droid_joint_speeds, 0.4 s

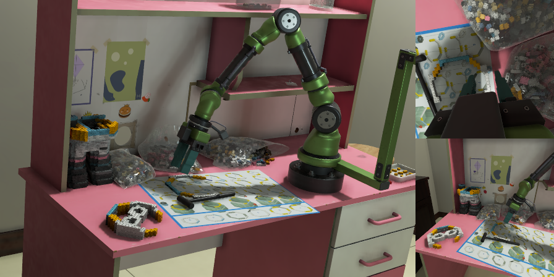R joints 45 27 19 120 -9 19 -24, 385 -181 39, 33 -4 -94, -12 -99 0, 45. Camera 1534 1339 744, -60 -74 -31, -79 60 12

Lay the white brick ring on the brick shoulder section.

[-0.06, 0.12, -0.06, -0.01, 0.00, -0.13, 0.05, 0.70]
